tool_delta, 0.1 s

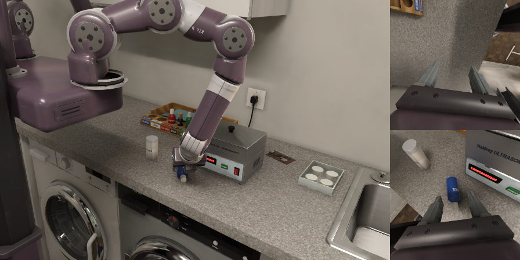R -5 518 902, -10 72 68, 99 -1 16, 60. L -413 324 1300, 0 100 0, -58 0 -81, 70. Base. Camera 579, 2 40 92, 100 -5 0

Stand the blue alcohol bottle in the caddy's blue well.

R499497512500501500500 L500500500500500500500 B500500500
